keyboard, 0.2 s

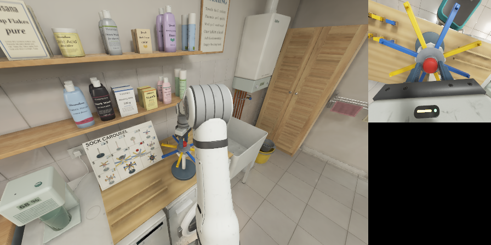R -2 519 608, 1 100 0, -50 0 -87, 46. Base. Camera 1658, 0 52 85, 100 0 0

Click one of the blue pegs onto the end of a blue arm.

> a1 r21 w2
